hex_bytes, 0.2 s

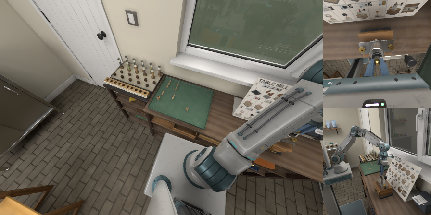R 714 543 176, -8 98 -19, 92 0 -40, 15. Base. Camera 754, 0 87 50, 100 0 0

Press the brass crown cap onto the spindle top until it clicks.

80C7F8851800800800FFA800800800
